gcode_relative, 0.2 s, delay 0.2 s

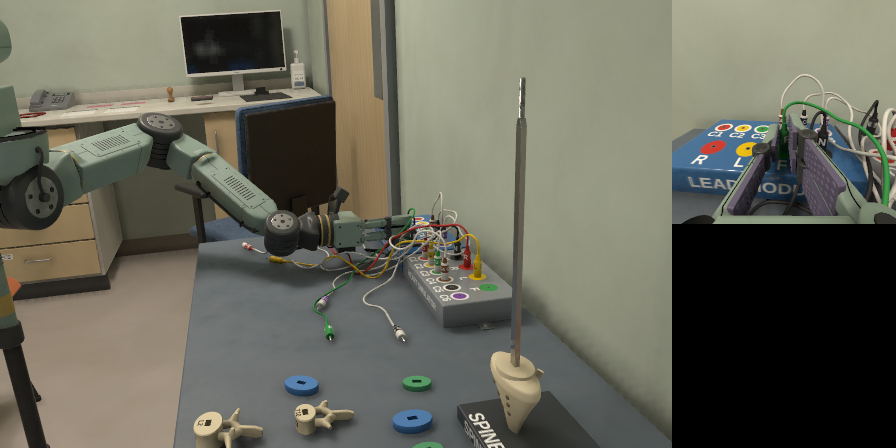R 907 104 829, 100 7 -6, 7 -100 1, 11. Base. Camera 608 -1082 1221, 13 94 -30, 99 -16 -6

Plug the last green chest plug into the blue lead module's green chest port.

G91 G1 X-0.6 Y-0.4 Z-0.1 A0.0 B0.0 C0.0 S26.1
